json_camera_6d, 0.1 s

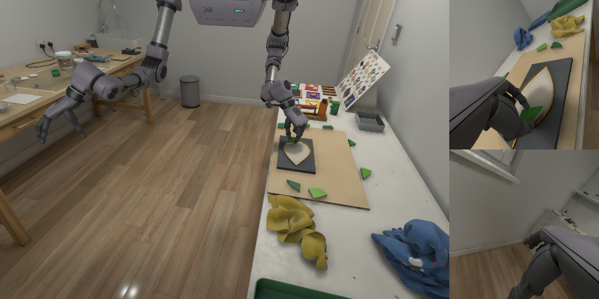R -533 -41 864, -6 90 43, -90 13 -41, 96, tips 15 -12 123, 26 105 124, 5 106 125, -16 106 122, -40 102 103. L 296 -46 1130, 3 84 54, -61 -41 68, 11, tips 15 -29 124, 22 -65 125, 5 -45 64, -12 -42 57, -28 -39 52. Base. Camera 620, 2 -84 -55
{"right": {"position": [-0.533, -0.041, 0.864], "rotation": [0.421, 0.417, -0.805, -0.905, 0.131, -0.405], "gripper": 0.096, "thumb": [0.015, -0.012, 0.123], "index": [0.026, 0.105, 0.124], "middle": [0.005, 0.106, 0.125], "ring": [-0.016, 0.106, 0.122], "little": [-0.040, 0.102, 0.103]}, "left": {"position": [0.296, -0.046, 1.130], "rotation": [-0.790, 0.352, -0.502, -0.612, -0.409, 0.677], "gripper": 0.011, "thumb": [0.015, -0.029, 0.124], "index": [0.022, -0.065, 0.125], "middle": [0.005, -0.045, 0.064], "ring": [-0.012, -0.042, 0.057], "little": [-0.028, -0.039, 0.052]}, "base": [0.000, 0.000, 0.000]}

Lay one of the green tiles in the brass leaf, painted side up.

{"right": {"position": [-0.533, -0.041, 0.864], "rotation": [0.422, 0.417, -0.805, -0.905, 0.132, -0.406], "gripper": 0.096, "thumb": [0.015, -0.012, 0.123], "index": [0.026, 0.105, 0.124], "middle": [0.005, 0.106, 0.125], "ring": [-0.016, 0.106, 0.122], "little": [-0.040, 0.102, 0.103]}, "left": {"position": [0.297, -0.043, 1.133], "rotation": [-0.791, 0.353, -0.501, -0.612, -0.420, 0.670], "gripper": 0.000, "thumb": [0.016, -0.037, 0.123], "index": [0.021, -0.057, 0.123], "middle": [0.005, -0.045, 0.064], "ring": [-0.012, -0.042, 0.057], "little": [-0.027, -0.039, 0.052]}, "base": [0.000, 0.000, 0.000]}
